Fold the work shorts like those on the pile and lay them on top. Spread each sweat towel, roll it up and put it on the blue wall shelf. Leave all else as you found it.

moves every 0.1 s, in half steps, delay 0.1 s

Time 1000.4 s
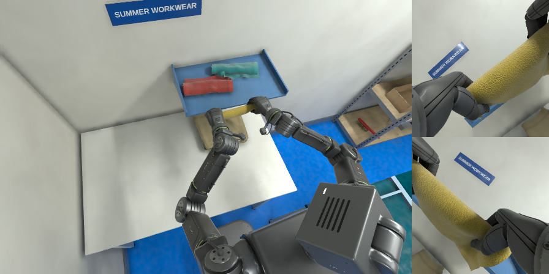C562 R565690390466581548464442573005t515527604i517545606m508544607r489541603l477539592e657693330 L527690377491582557520557420006t512475604i519456606m501458607r489460602l476460592e502712282

B495453484
B495460487
B496469490
B498480493
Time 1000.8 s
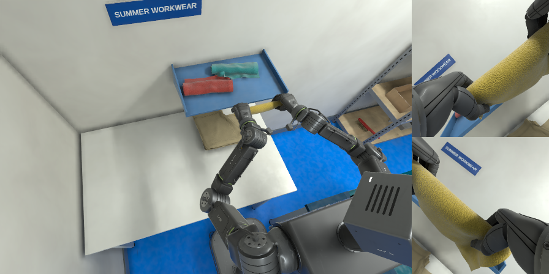C562 R590690394468581550467441574005t515527604i517545606m508544607r489541603l477539592e678693330 L551690383493582557517557420006t513475604i519456606m501458607r489460602l476460592e521712289

B499491497
hold
hold
hold
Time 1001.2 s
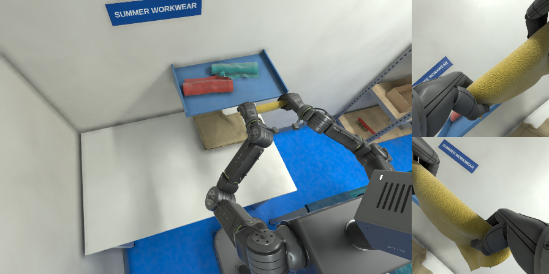C562 R591690394469581550467442574005t515527604i517545606m508544607r489541603l477539592e680693330 L552690383494582557517557420006t513475604i519456606m501458607r489460602l476460592e523712290

hold
hold
hold
hold
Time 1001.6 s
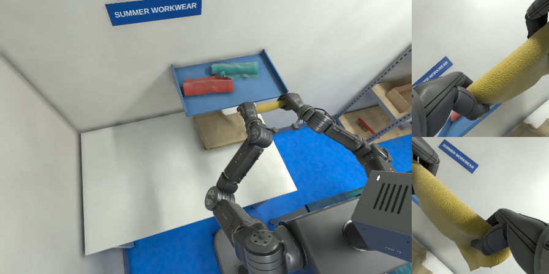C562 R593690394469581550467441574005t515527604i517545606m508544607r489541603l477539592e681693330 L553690383493582557517557420006t513475604i519456606m501458607r489460602l476460592e524712290

hold
hold
hold
hold
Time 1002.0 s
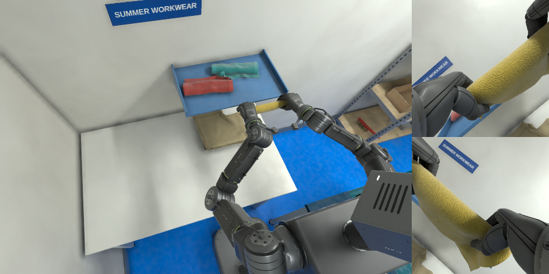C562 R592690394469581550467442574005t515527604i517545606m508544607r489541603l477539592e681693330 L553690383493582557517557420006t513475604i519456606m501458607r489460602l476460592e524712290

hold
hold
hold
hold
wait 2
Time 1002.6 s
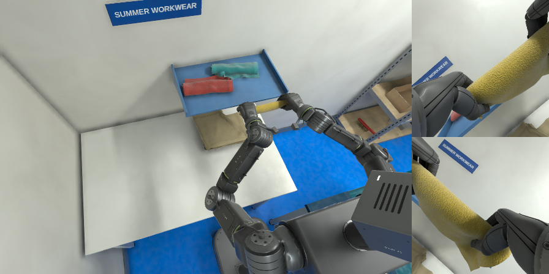C562 R592690394469581550467442574005t515527604i517545606m508544607r489541603l477539592e681693330 L553690383493582557517557420006t513475604i519456606m501458607r489460602l476460592e524712290

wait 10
R500496500 L500496500
R500494504 L498494504
R501490512500500500500 L499490512500500498500
R499486518 L499486518498500498500
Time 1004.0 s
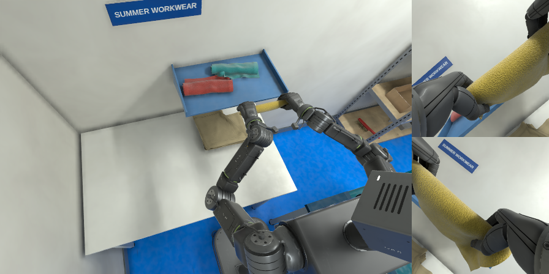C562 R592689395469581550467442574005t515527604i517545606m508544607r489541603l477539592e681693331 L553689384494582557517557420006t513475604i519456606m501458607r489460602l476460592e524712291

R500482526498500498500 L498482524
R498480530496498498500 L498480528498500500500
R498478534496498498500 L498480532496498500500
R499480536496498498500 L498480534496498498500
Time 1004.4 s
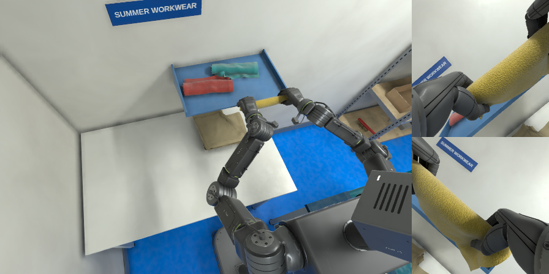C562 R592686401469582548466444575005t515527604i517545606m508544607r489541603l477539592e679690333 L553686389494583555517555419006t513475604i519456606m501458606r489460602l476460592e525708295

R499484536496500498500 L498484534496498498500
R499486538496500498500 L498488534496500498500
R499490538496500498500 L498490534494500498500
R499492538494498498500 L499492536494500498500e496462530
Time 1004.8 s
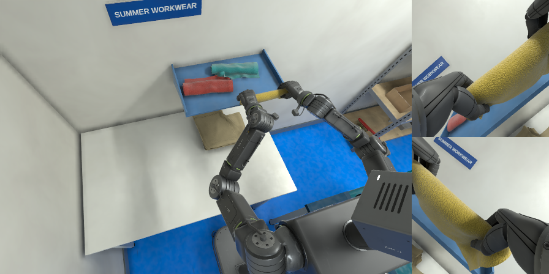C562 R592684407470584545465446577005t515527604i517544606m507544607r489541603l477539592e676687337 L553685396494585552519552417006t513475604i519456606m501458606r489460602l476460592e528704300

R499492538494498496500 L499492536494500498500e486454533
R499494538494498496500 L497492536494500498500e478448534
R499492538494500496500 L497494536492498499500e480446534
R499494538492500497500 L497494536492498497500e482442533
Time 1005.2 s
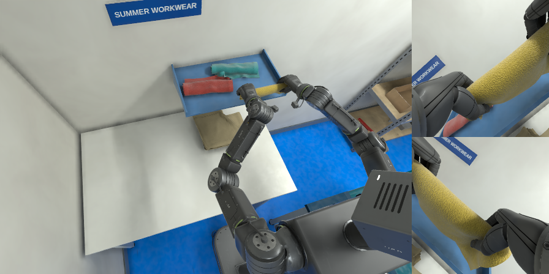C562 R592684414471586541463450579005t515527604i517544606m507544607r489541602l477539592e673684339 L553684402494587548519549415005t512475604i519456606m501459606r489460602l476460592e525696306

R497494538492500497500 L497494536492498497500e486442531
R497494538492500497500 L497494536490500497500e488440529
R497496538492500495500r501498500 L495494536490500497500e492440529
R497494538492498495500 L495496536490500497500e496438528
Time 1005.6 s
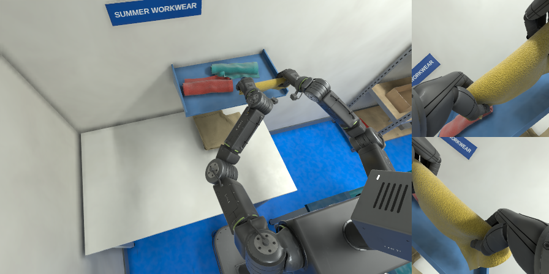C562 R592683421473589537462455581005t515526604i517544606m507544607r489540603l477539592e669681343 L553683409495590543521543412006t512476604i519456606m501459606r489460602l476460592e523687311

R495496538492498497500 L495496536492500499500e502442526
R495496538492500497500 L493496539492498499500e514446525
R493498541492500497500 L493498541492498497500e526452524
R493500545492500495500 L491500543492498497500
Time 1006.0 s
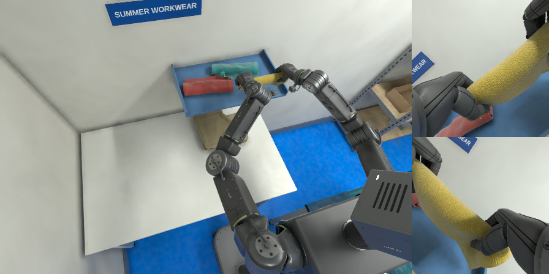C562 R591683428475591532461460583005t515526605i517544606m507544607r489540603l477539592e663677346 L552683416496592539522538410006t512476604i519457606m501459606r489460602l476460592e524678315

R493502545492498495500 L493502545492500497500
R491502545492498497500 L491504543490498499500e544444521
R493504541492498497500 L493506537490498499500e544440523
R494506532492498495500 L494508529490498497500e541442517
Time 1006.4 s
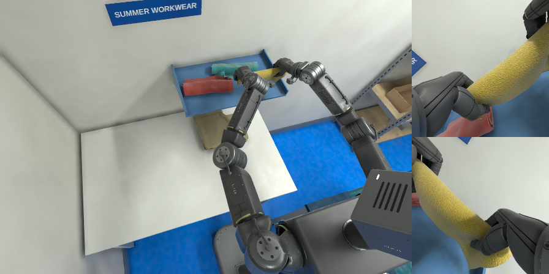C562 R590684436477593527459466584005t515526605i517543606m507543607r489540603l477539592e655673348 L551684424497594533523533408006t512476604i519457606m502459606r489461602l476460592e531669318

R495512518492498495500 L497512514490498497500e535456512
R496514506490498495500 L498516502490498497500e529470510
R500524496489498493500 L499524492488496497500e520480503
R501530490487498493500 L501530486488496497500t504469488e512486503
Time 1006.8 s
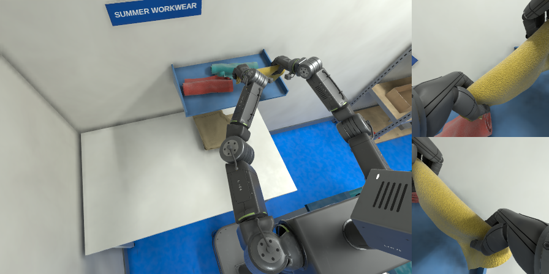C562 R589687439479596521457472586005t515526605i517543606m507543606r489540603l477539592e651670350 L551687426498596527525527407006t512476605i519457606m502459606r489461602l476460592e535664320

R503532484489498493500 L503530480488498497500e502490504
R505530480490498495500 L504530476488500497500e492494499
R506528473492500495500 L504528472490500497500e484502497
R508526469492500495500 L506528468490500497500e480504495
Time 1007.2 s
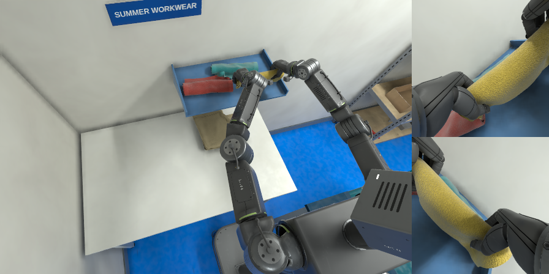C562 R590693437482597515455478587004t515526605i517543606m507543606r489540603l477539592e651671349 L552693423500598521526520406006t512476605i519457606m502459606r489461602l476460592e533664320

R508526465492500495500 L507526463492500497500e476506498
R508524465492500497500 L507526463492500497500m503510495e478510496
R508526465492500497500 L507526463492500497500e482512497
R508524467492500497500 L508526465492500497500
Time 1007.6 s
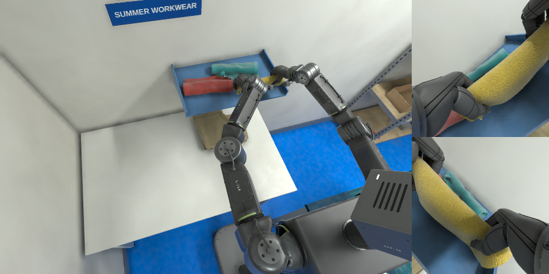C562 R592697431485598511455483588004t515526605i517543606m507543606r489540603l477539592e655675348 L553697418501599517526516405005t512476605i519457606m502460606r489461602l476460592e528666318

R506520470494500496500 L506522470492500497500
R506518473494500496500 L504518472492500499500
R504514478 L504512478
R503508482 L503508482
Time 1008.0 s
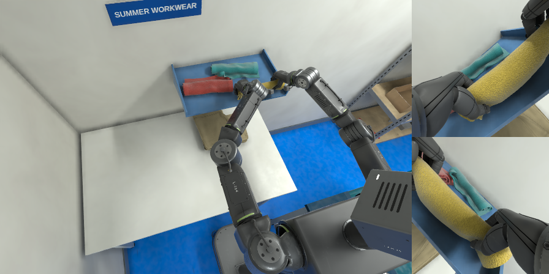C562 R593701427486599508455487588004t515526605i517543605m507543606r489540603l477539592e657677347 L555701414502599513526512404005t512477605i519457606m502460606r489461602l476460592e525668317

L501504488498500498500
hold
R500500496498500500500
L498500496
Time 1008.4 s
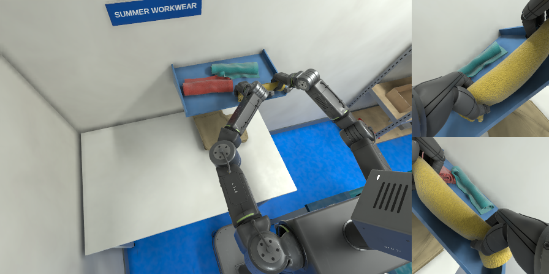C562 R593701426487599507455487588004t515526605i517543605m507543606r489540603l477539592e658677347 L555701413503599512526511404005t512476605i519457606m502460606r489461602l476460592e525669317

hold
hold
R496494500t501525490i500489495m497492496r499502500l499503501 L498498500t503473490i497514494m502505497r500498501l499498501
R494492504t499506498i501507501m497506500r499511501l496515503 L496494506500502500500t501491498i499495501m501490501r499487502l496486503
R493490509t498484500i500524501m498525500r498531501l498529501 L495492508t500513500i501475501m500472501r498470502l499470501
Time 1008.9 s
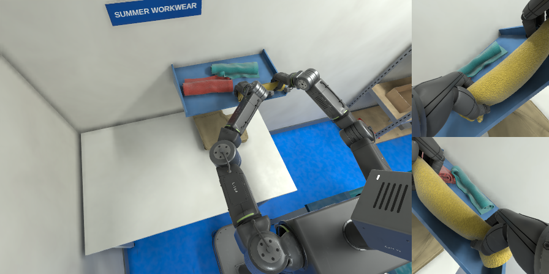C562 R593701427486599507455488588005t515527604i519546606m505544606r489543603l475544594e657677347 L555701413503599512526511404008t513476605i520456606m502457606r488457603l474456593e525668317

R495492508502500500500t498475500i499526500m499533499r499533499l501531498 L495490508502504500500t500521499i499471500m501470499r499467499l502469498
R494490506t498472499i498528497m499526498r501523498l504523496 L496490506t500525499i498476498m502477498r501478498l504479497
R494490504t499486499i499515498r502510498 L496490504t500514499i498485498m501487498r502489498l502489497
R494488502t500496500i500506499r502504499l502505498 L498490502502502502500t500504500i499494499r502496499l501495498
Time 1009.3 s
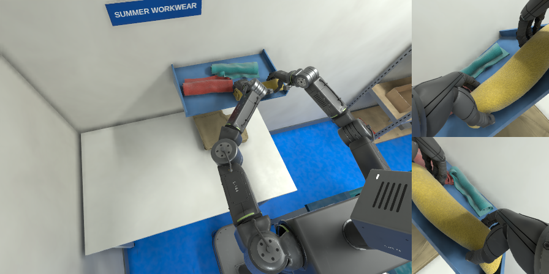C562 R592700429486599507455487588063t512501604i517577605m503576605r489575603l476576591e656676348 L554700415503599512525511404060t513499604i518426606m504426605r488425603l476424591e526667318

R494490502m500501500 L498490504502504502500
R494492504 L496492506
R494496506502500500500t500501500 L496496506502504500500
R494498506i500499500 L496498506
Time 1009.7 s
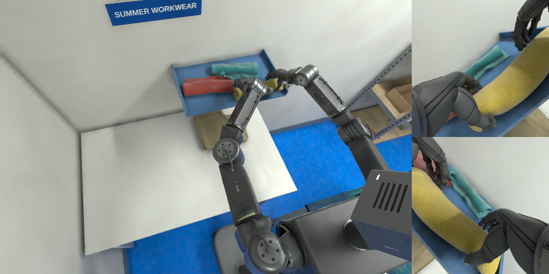C562 R591699430486599508455487588063t513502605i518577605m503577605r490577602l478576591e654675348 L554699417502599513523512403062t513498605i518423605m503423605r489423602l477425592e528666318

R494500504 L496500506502502500500
R496500504 L496498506502502500500
R496500504502500502500 L496500504502504500500
R496498504 L496500504
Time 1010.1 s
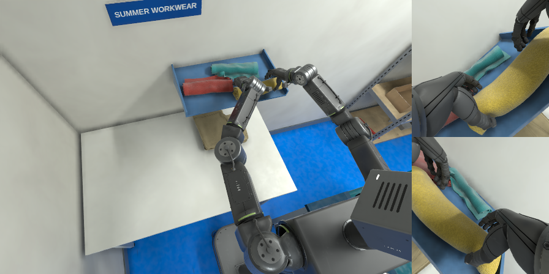C562 R591699431486599508454486588062t513502604i518576605m503577605r490577602l478576591e652674348 L554699419503599514521513403062t513498605i518423605m503423605r489423602l477425592e529665319

R494500504 L496500504502504500500
R494498506 L498500506
R492500507 L496500506502502500500
R494500506 L498500506502502500500e518484505
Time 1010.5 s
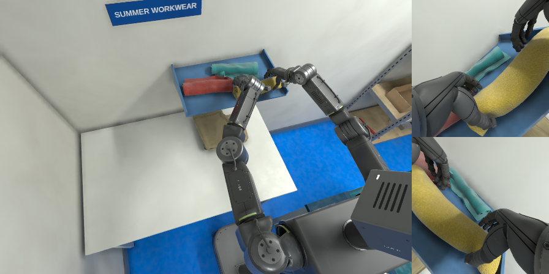C562 R590699433486599509454486588062t513502604i518576605m503577605r490577602l478576591e650674349 L553699420503599514519514403062t513498605i518423605m503423605r489423602l477425592e531665319

R494500504502500500500 L498500506504504500500e514486505
R496500502 L496500504e512484505
R496498500
R498498500 L498498500502502502500t500499500
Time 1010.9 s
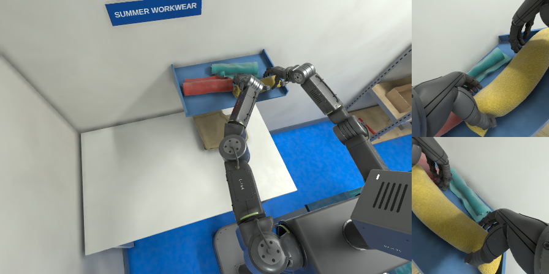C562 R589700434486599509454485588062t513502604i518576605m503577605r490577602l478576591e649673349 L553700422503599516518515403062t513498605i518423605m503423605r489423602l477425592e532663320

R498498500
R498498498
L498498496500502500500
hold
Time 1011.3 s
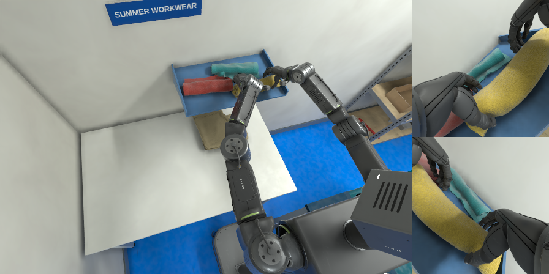C562 R589700435486599509454485588062t513502604i518576605m503577605r490577602l478576591e648673349 L553700423503599516517515403062t513498605i518423605m503423605r489423602l477425592e533662320

hold
hold
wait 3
L499498490
hold
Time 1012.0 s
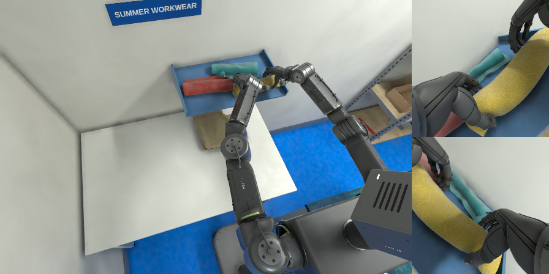C562 R589700435486598509454485588062t513502604i518576605m503577605r490577602l478576591e648673349 L553700423503599516516515403062t513498605i518423605m503423605r489423602l477425592e533662320

hold
hold
hold
R500492496t500498500i500502500m500502500r500502500l499504499 L500492494t500503500i500497500m500497500r500497500l499495498e504490500
R500484496t500494500i500507500m500506500r500506500l499506497 L500484494502500500500t500507500i500494500m500494500r500493500l499492497e500482502
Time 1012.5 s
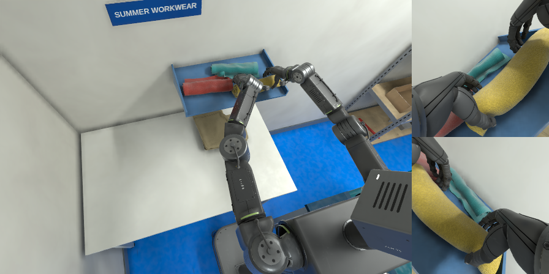C562 R589700435486599509454485588062t513502604i518576605m503577605r490577602l478576591e648673349 L553700422503599516516515403062t513498605i518423605m503423605r489423602l477425592e532662320

R500474496502500502500t500494500r500506500l499506497 L500474494i500494500l500494498e498476500
R500464494504500502500 L499466492504500500500l500495498
R500460494504500504500l500501500 L499462492504500500500
R500460494506500504500 L499460492506500502500
